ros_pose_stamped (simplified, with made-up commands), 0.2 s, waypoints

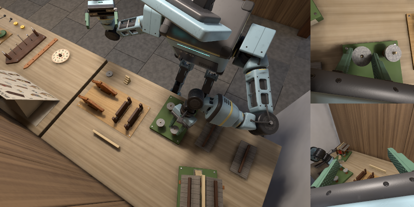R 347 -367 412, 79 61 -8, 61 -78 11, 110. L 513 86 88, 49 -18 -85, -33 -94 0, 43. Base. Camera 798 187 969, -37 -26 -89, -49 87 -5
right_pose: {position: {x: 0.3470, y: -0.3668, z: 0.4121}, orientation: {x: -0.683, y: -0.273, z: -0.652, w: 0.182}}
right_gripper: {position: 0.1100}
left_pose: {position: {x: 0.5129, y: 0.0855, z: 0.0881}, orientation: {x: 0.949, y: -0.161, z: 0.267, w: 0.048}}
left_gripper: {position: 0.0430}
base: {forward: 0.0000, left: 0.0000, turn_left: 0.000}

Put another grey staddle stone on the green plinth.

right_pose: {position: {x: 0.3471, y: -0.3669, z: 0.4121}, orientation: {x: -0.683, y: -0.273, z: -0.653, w: 0.182}}
left_pose: {position: {x: 0.5129, y: 0.0855, z: 0.0776}, orientation: {x: 0.947, y: -0.159, z: 0.275, w: 0.046}}
left_gripper: {position: 0.0337}
base: {forward: -0.0001, left: 0.0000, turn_left: 0.000}
